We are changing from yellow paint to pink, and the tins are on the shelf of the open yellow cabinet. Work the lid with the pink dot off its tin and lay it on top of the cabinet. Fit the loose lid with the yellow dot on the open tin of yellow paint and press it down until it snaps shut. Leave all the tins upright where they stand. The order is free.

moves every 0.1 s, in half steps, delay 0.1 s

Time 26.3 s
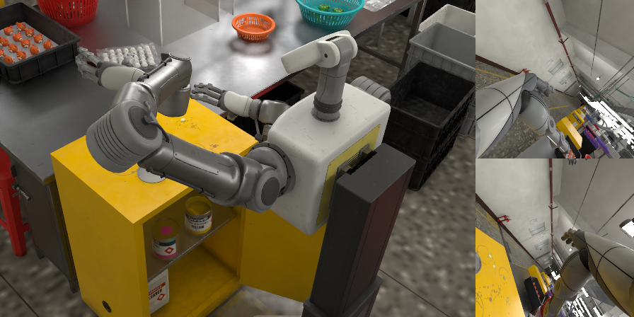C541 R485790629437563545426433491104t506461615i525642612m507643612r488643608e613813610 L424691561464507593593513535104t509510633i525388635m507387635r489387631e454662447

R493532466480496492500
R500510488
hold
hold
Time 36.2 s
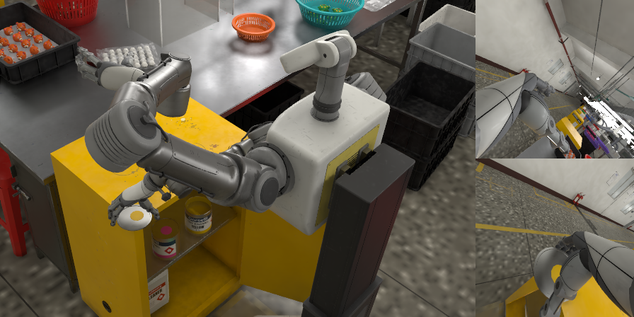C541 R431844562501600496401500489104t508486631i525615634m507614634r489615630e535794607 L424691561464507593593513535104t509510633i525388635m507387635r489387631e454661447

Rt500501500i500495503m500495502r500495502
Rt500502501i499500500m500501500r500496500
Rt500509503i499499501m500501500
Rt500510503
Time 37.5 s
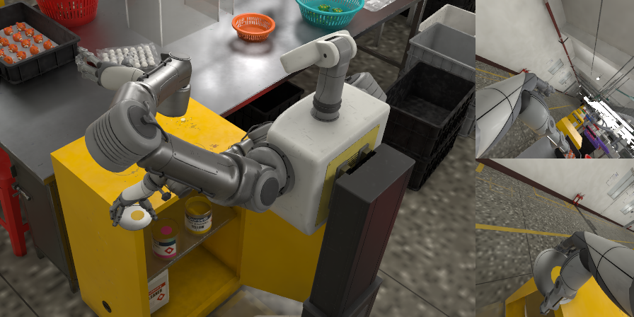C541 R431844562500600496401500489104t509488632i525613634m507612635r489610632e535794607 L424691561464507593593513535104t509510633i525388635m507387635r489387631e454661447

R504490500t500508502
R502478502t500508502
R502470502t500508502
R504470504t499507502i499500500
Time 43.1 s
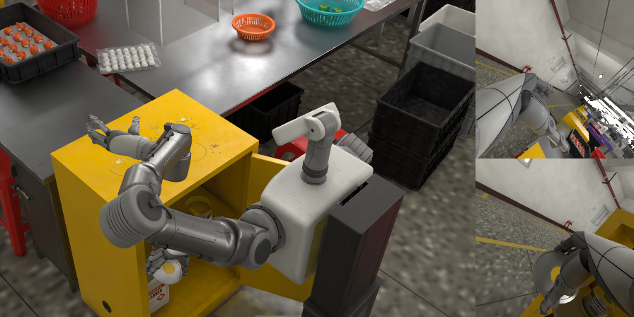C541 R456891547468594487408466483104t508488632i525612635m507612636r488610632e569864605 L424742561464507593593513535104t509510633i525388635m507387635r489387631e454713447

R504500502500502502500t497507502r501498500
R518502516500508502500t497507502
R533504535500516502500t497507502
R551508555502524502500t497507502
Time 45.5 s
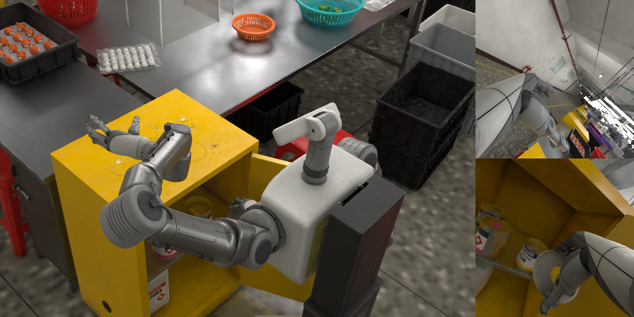C541 R518903620470590531449457575104t508488632i525612635m507612636r488610632e634866578 L424742561464507593593513535104t509510633i525388635m507387635r489387631e454713447

Rt497507502
Rt497507502
Rt497507502
Rt497507502r500497501
R500500500t497507502
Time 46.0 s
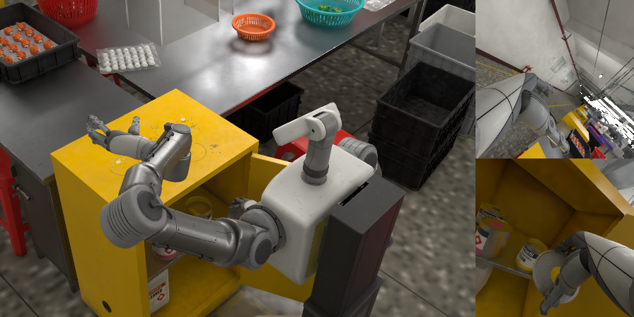C541 R518904620470590531449457575104t508488632i525612635m507612636r488610631e633866578 L424742561464507593593513535104t509510633i525388635m507387635r489387631e454713447

Rt497507502
R500498500t497507502r501498500
Rt497507502
Rt497507502
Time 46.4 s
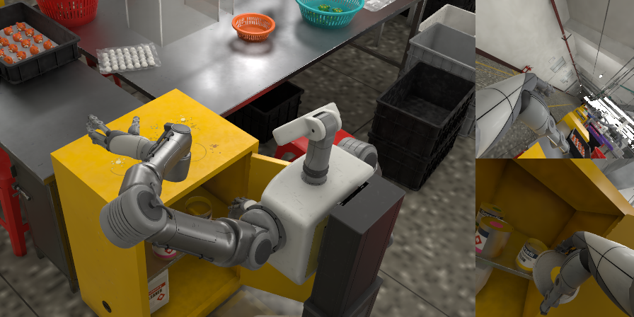C541 R518904620470590531449457575104t508488632i525612635m507612636r488610631e633866578 L424742561464507593593513535104t509510633i525388635m507387635r489387631e454713447

R494500508498504500500t497507502
R481504526494510498500t497507502
R463508547490518496500t497507502
R449510565488524494500t497507502e410526522
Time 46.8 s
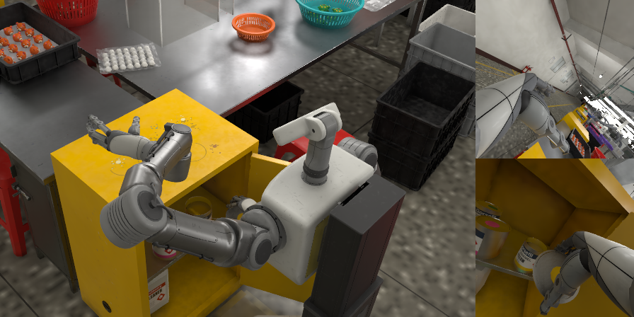C541 R514905625474592530454461580104t508488632i525612635m507612636r489610631e626869579 L424742561464507593593513535104t509510633i525388635m507387635r489387631e454713447

R440512573484528494500t497507502r500497501e391524530
R438512579482528494500t497507502e385516536
R440510577484528494500t497507502e391506558
R442510575484528492500t497507502r501498500e398494582
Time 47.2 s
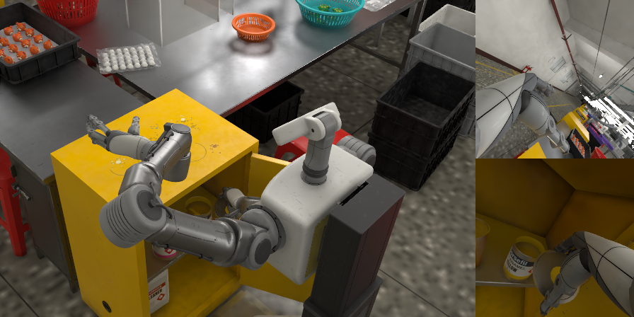C541 R501908641483596523470473591104t508488632i525612635m507612636r488610632e604872587 L424742561464507593593513535104t509510633i525388635m507387635r489387631e454713447

R451508565486524494500t497507502e414488576
R463504549490518496500t497507502e435486557
R479502528494510498500t497507502e461490535
R492498512t497507502e484494518
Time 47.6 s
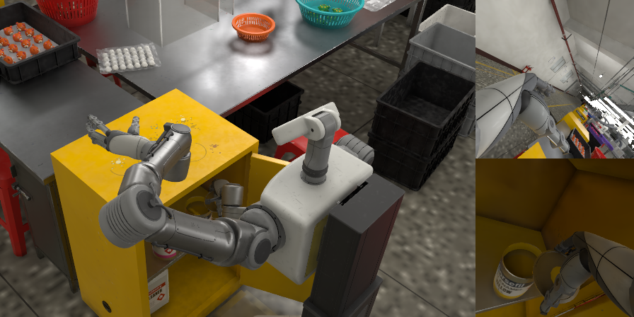C541 R493910652490598517482482597104t508488632i525612635m507612636r488610631e590870599 L424742561464507593593513535104t509510633i525388635m507387635r489387631e454713447

Rt497507502r501497501e496498506
R502498500502500500500t497507502
Rt497507502
Rt497507502m500500499r500498500
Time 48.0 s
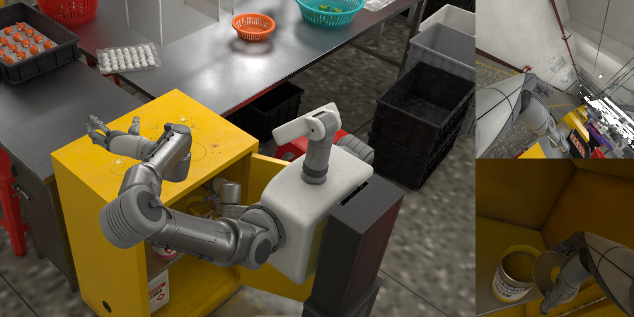C541 R493910652490598517482481596104t508488632i525612635m507612636r489610631e589870600 L424742561464507593593513535104t509510633i525388635m507387635r489387631e454713447

R494502500496500500500t497507502
R478506502490500500500t497507502e474494515
R460512503484500500500t497507501m500499500r501497501e459484535
R450516503478500500500t497507502e449482537
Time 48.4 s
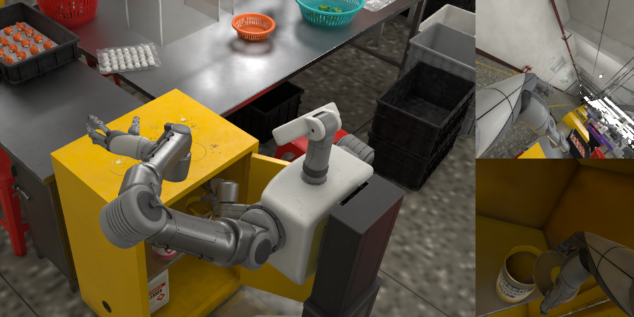C541 R487912652490599509482489598104t509489633i525612635m507612635r488610631e585868603 L424742561464507593593513535104t509510633i525388635m507387635r489387631e454713447

R448514503478500502500t497506501e447482531
R452512501484500502500t497506501r501498500e453480533
R460508501492500500500t497506501e461478533
R468506501496500500500t497506501e469482527
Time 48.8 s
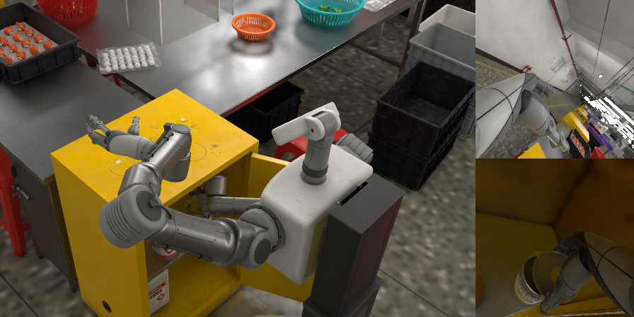C541 R477915652491600499482499598104t509489633i525612635m507612635r489610631e575864610 L424742561464507593593513535104t509510633i525388635m507387635r489387631e454713447

R480502500t497506501r500497501e478488516
R492498500t497506501
Rt497506501
R502498500t497506501r501498500
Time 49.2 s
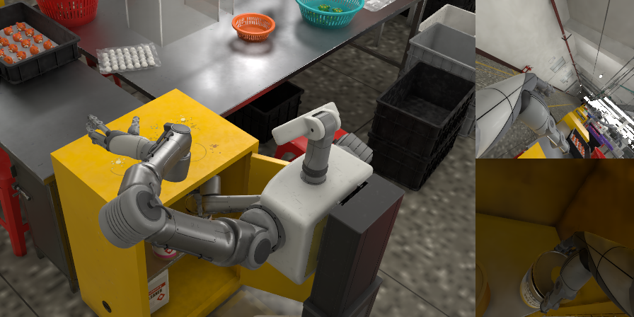C541 R475915652490600499482500598104t509489632i525612635m507612635r488610632e572863612 L424742561464507593593513535104t509510633i525388635m507387635r489387631e454713447

Rt497506501
Rt497506501
R502500500t497505501
R500504500t497505501r500497501
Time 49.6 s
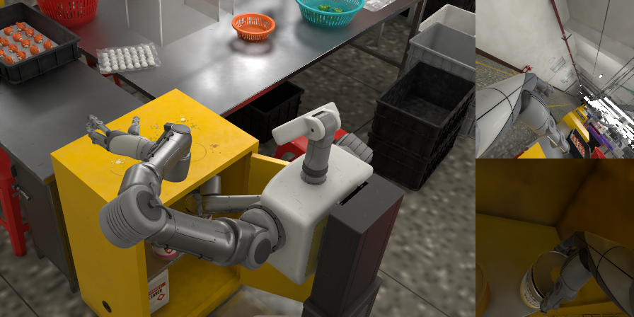C541 R475915652490600499482500598104t509489632i525612635m507612635r489610631e572863612 L424742561464507593593513535104t509510633i525388635m507387635r489387631e454713447

R500508500t497505501
R500508500t497506501
R502508500t497506501r501498500
R502508500t497506501
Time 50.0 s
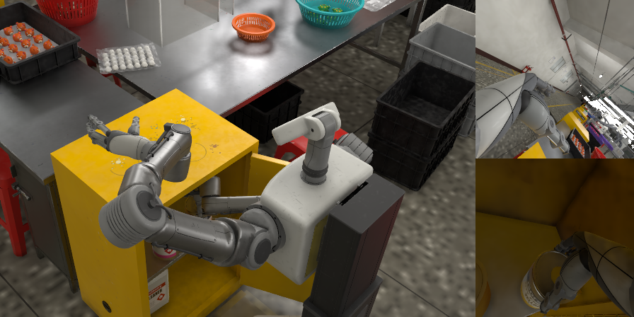C541 R475917652490600499482500598104t509489632i525612635m507612635r488610632e572863611 L424742561464507593593513535104t509510633i525388635m507387635r489387631e454713447

R502508500t497506501
Rt497506501
R502502502t498505501
Rt499501500r500499500
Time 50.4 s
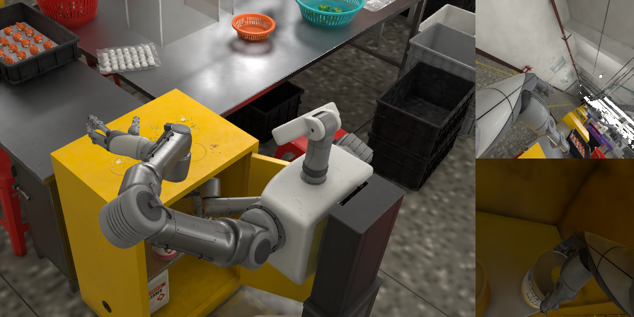C541 R475919652490599499482499598104t509489632i525612635m507611635r489610631e572863611 L424742561464507593593513535104t509510633i525388635m507387635r489387631e454713447

Rt500499500i500501500m500501500r500501500
hold
Ri500502499m500502500r500502500
Rt500500501i500502499r500502500
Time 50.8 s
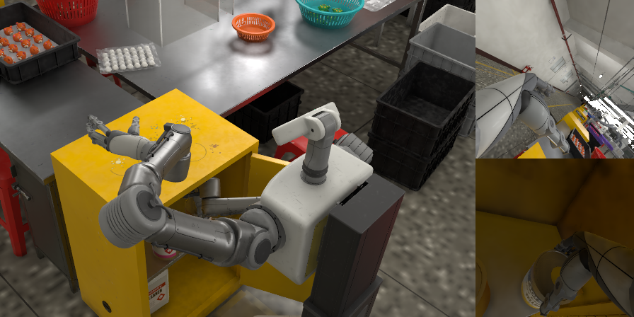C541 R475919652490600499482499598104t508486632i525613635m507612635r488611631e572863611 L424742561464507593593513535104t509510633i525388635m507387635r489387631e454713447

Rt500498499i500504498m500504498r500504500
Rt499494496i500507496m500507496r500508497
R502498500t499493495i500507496m500507496r500508496
Rt500497498i500504498
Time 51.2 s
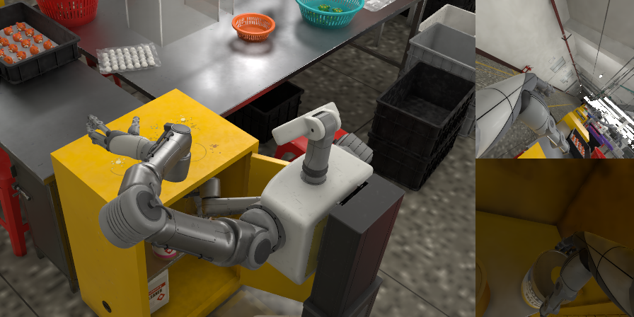C541 R475919652490600499482500598104t508482629i525619631m507619632r488618629e572863611 L424742561464507593593513535104t509510633i525388635m507387635r489387631e454713447

R502496500i500501500
R502484500t500502501i500499500
R504474500500500498500
R508474500500500494500t500501500
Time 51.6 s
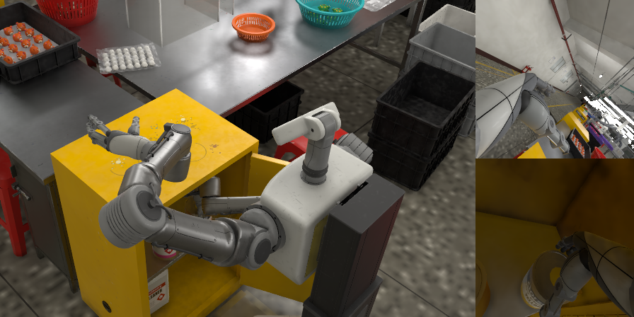C541 R475916652491600499482500598104t508482629i525620631m507621631r488620627e572863612 L424742561464507593593513535104t509510633i525388635m507387635r489387631e454713447

R510482500500500490500
R510488502502500488500
R508492502502500488500
R508496500502500492500
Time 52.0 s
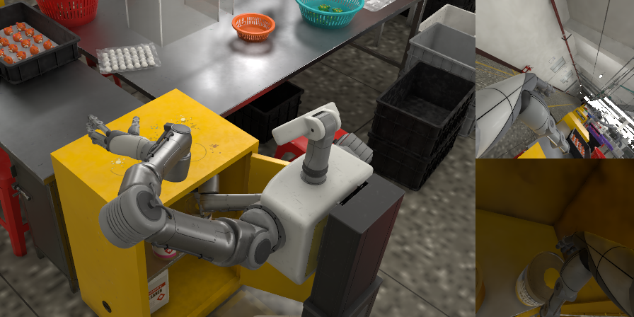C541 R477914652498600500482500598104t508483629i525620630m507621631r488620627e570862612 L424742561464507593593513535104t509510633i525388635m507387635r489387631e454713447

hold
hold
hold
Rt500501501i500499501m500498501r500498501
Rt500505503i500496503m500495503r500495503
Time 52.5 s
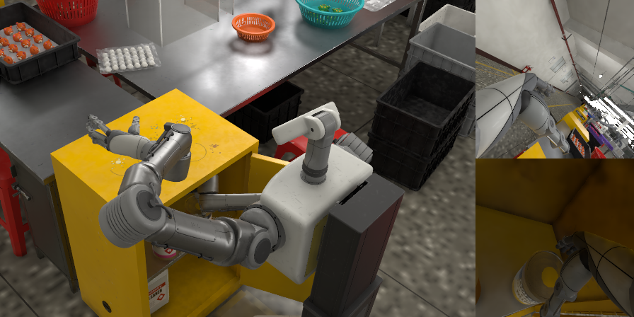C541 R478914652500600500482500598104t508483629i525620630m507620631r488620627e570862612 L424742561464507593593513535104t509510633i525388635m507387635r489387631e454713447

Rt501508504i500492504m500492504r500492504
R498494498t501510504i500490504m500490503r500490503
Rt501510503i500489503m500489502r500489501
Rt501508501i500491501m500490500r500489500
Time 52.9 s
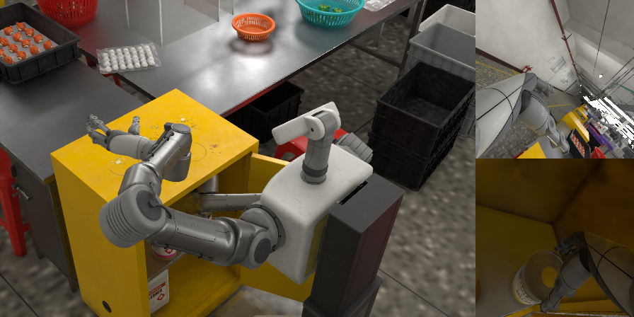C541 R478914652500600500482500598097t509494634i525608635m507608635r489607631e570862612 L424742561464507593593513535104t509510633i525388635m507387635r489387631e454713446

Ri500491500m500490500r500489500
Rt500503500i500491500m500490500r500494500
Rt500503500i500495500m500499500r500494500
Rt501505500i500494500r500496500
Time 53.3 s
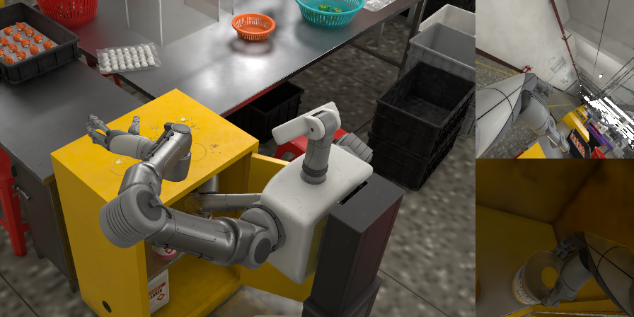C541 R478914652500600500482500598084t510498634i525598635m507599635r489599631e570862612 L424742561464507593593513535104t509510633i525388635m507387635r489387631e454713446

Rm500504500
Rt501505500
Rt501505500r500499500
Rt500508500i500495500m500496500
Rt501523499i499487500m500491500
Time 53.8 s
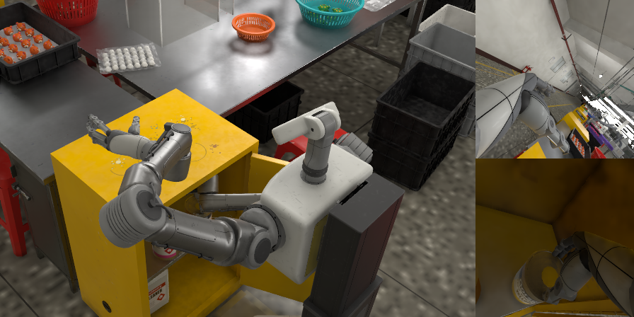C541 R478914652500600500482500598075t511507634i525594635m507602635r489595631e570862612 L424742561464507593593513535104t509510633i525388635m507387635r489387631e454713446

Rt502535496i499480499m500486500
R498496498t501525496i499488499m500488499
R496500498t499506499i500497500m500494500
R498506498t497483503i501505501m500495501r500490500
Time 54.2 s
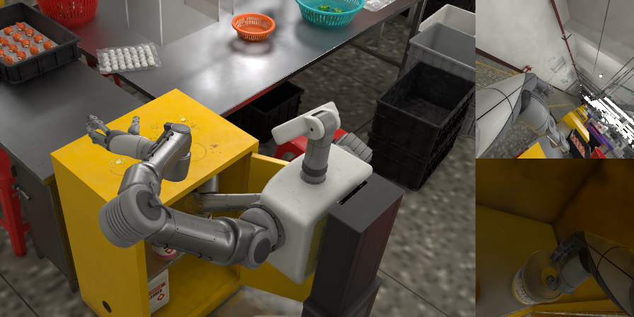C541 R478914653500600500482500598032t516535631i524578635m507588634r489595631e570862612 L424742561464507593593513535104t509510633i525388635m507387635r489387631e454713446

R500512498t496479503i501509501m500500501r500494500
R502514500t497481501i501511500m500504500r500499500
R502500500t496478500i500514500m500509500r500507500
Rt496476500i500515500m500511501r500506500
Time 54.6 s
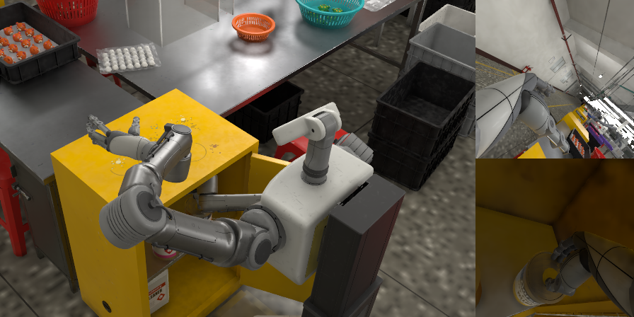C541 R477914652499600501482499598050t514522633i525587635m506588635r489590631e570862612 L424742561464507593593513535104t509510633i525388635m507387635r489387631e454713447

Rt497483499i500508499m500506500
Rt500499500i500499500m500502500
Rt501505500
hold
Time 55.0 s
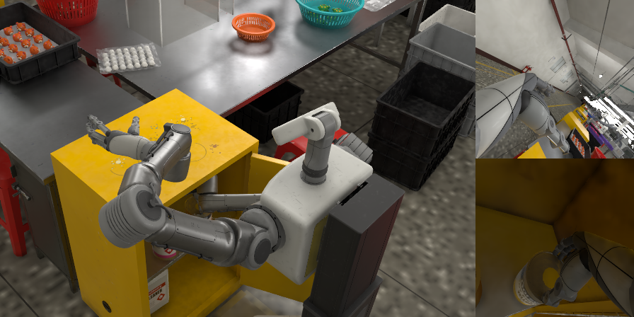C541 R477914652500600500482500598076t511504633i525596635m507596635r489595631e570862612 L424742561464507593593513535104t509510633i525388635m507387635r489387631e454713447

R502500500t501504500m500499500
R504506500i500499500
R504510500
R506516500m500499501
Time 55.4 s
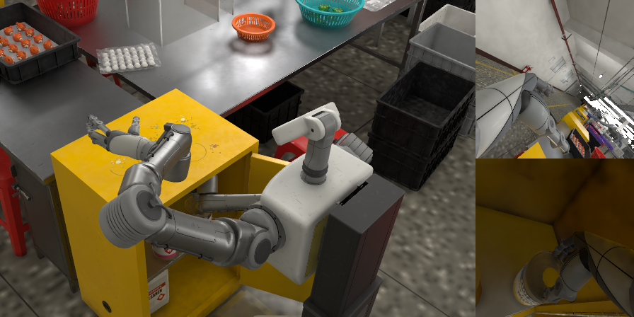C541 R477914652500600501482499598072t511507633i525595635m507595635r489595631e570862612 L424742561464507593593513535104t509510633i525388635m507387635r489387631e454713447

R506522500t500501501
R506528500
R506532498
hold
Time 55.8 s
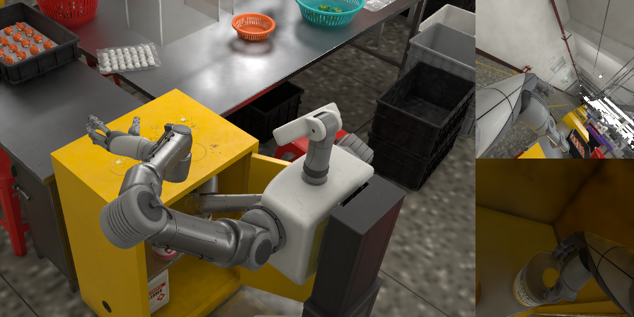C541 R477914653499600501482499598072t511506634i525594635m506594635r489595631e569862612 L424742560464506593593513535104t509510633i525388635m507387635r489387631e454713447

hold
Rt500503501
Rm500500502
Ri500501500
Rt501504500
R506530498
R506522498
R506510498m501501502
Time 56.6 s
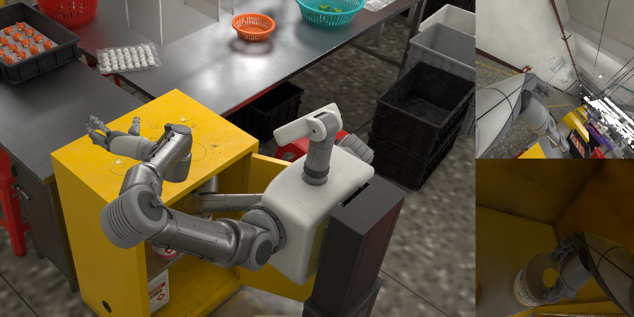C541 R477914653500600501482499598072t511506634i525594635m506594635r489595631e569862612 L424742561464507593593513535104t509510633i525388635m507387635r489387631e454713447

R506502498
R506496498t500502501i500503500m501503502r500503500
Rt499496500i500506500m500508501r500506500
Rt498490500i500509500m500513500r500509500
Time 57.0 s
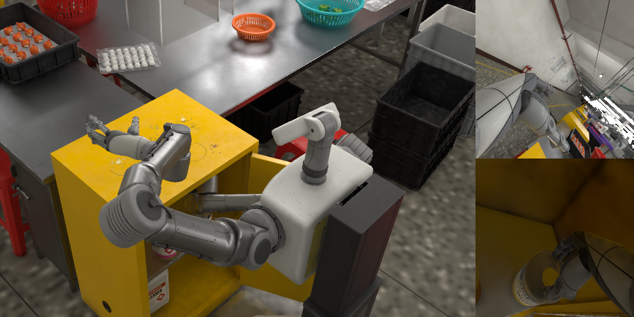C541 R477914652500600501482499598071t512509634i525596635m507595637r489596631e570862612 L424742561464507593593513535104t509510633i525388635m507387635r489387631e454713447

Rt498487499i500510500m499517499r500510500
R502498500t498487499i500509500m499518498r500509500
Rt498488498i500510499m499510498r500510499
Rt498488497i500510497m500506497r500512497
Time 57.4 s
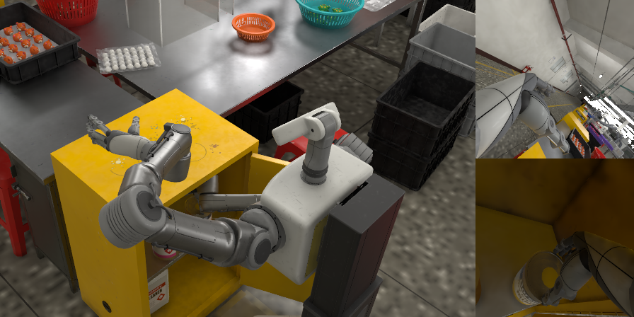C541 R478914652500600500482500598101t509494634i525609635m506615635r489608631e570862612 L424742561464507593593513535104t509510633i525388635m507387635r489387631e454713447

Rt499489494i500511494m500505495r500512495
Rt499492495r500509496
hold
hold
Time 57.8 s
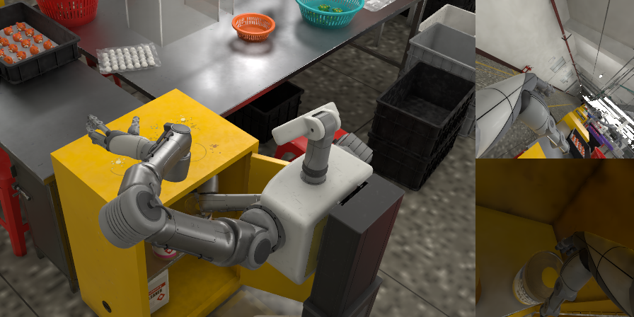C541 R478914652500600500482500598104t508482628i525620630m506621630r488621627e570862612 L424742561464507593593513535104t509510633i525388635m507387635r489387631e454713447

Ri500501500
R500500500500500502500
R498506500500500506500
R496514498498500508500
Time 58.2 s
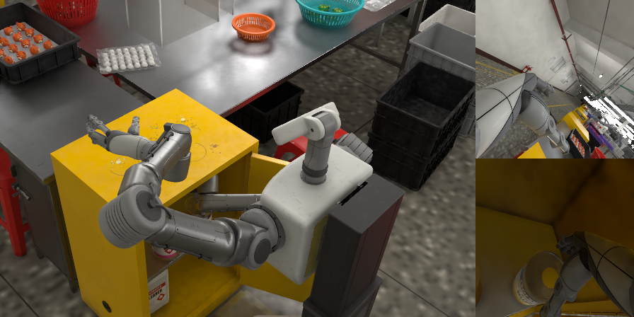C541 R477915652498600500482500598104t508481627i525621630m506621630r488622626e570862612 L424742561464507593593513535104t509510633i525388635m507387635r489387631e454713447

R496518498498500510500
R494518500498500510500
R494516500500500510500
R496512498500500508500
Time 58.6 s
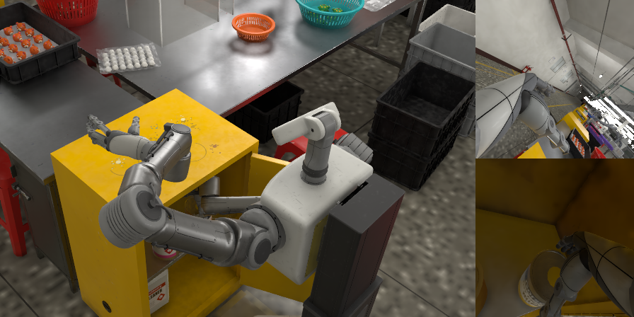C541 R475918652492600499482500598104t508481627i525621630m506621630r488622626e571863610 L424742561464507593593513535104t509510633i525388635m507387635r489387631e454713447

R500506498
hold
R502498500500500502500
Rt500502502i500497502m500498502r500497502
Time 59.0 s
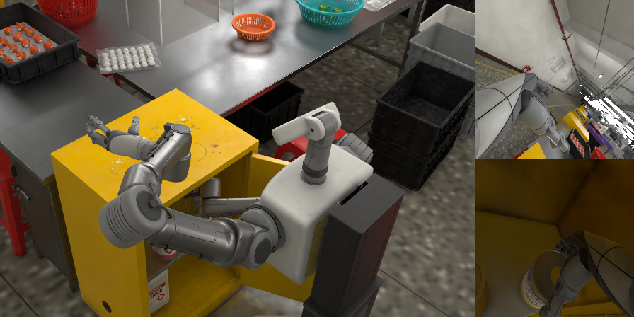C541 R475919652490599499482499598104t508481627i525621630m506621630r488622626e572863610 L424742561464507593593513535104t509510633i525388635m507387635r489387631e454713447

Rt501506504i500494504m500495504r500493504
Rt501509505i500491505m500491505r500490505
Rt501510505m500494503r500494503
Rt500504502i500492502m500494502r500495501
